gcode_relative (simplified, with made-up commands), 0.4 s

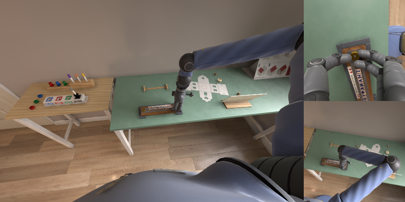R 580 -256 830, 0 0 -100, -96 29 0, 11, tips 0 -19 158, 15 19 161, -15 11 159. Base. Camera 131 -16 1498, 62 -8 -78, -14 -99 0

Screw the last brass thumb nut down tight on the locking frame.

G91 G1 X0.6 Y0.4 Z0.1 A0.0 B0.1 C-2.9 S0.0
